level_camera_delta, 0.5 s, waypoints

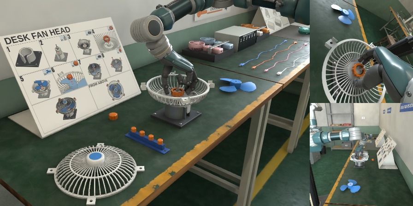R 78 383 899, 0 100 0, 97 0 24, 51, tips 15 14 125, 24 79 126, 6 79 126, -10 40 66, -22 39 59. Base. Camera 478, 1 43 90, 100 -2 0

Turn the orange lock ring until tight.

R501499501500510501484t500508500i500490500m500490500r500500500l500500500 B500500500
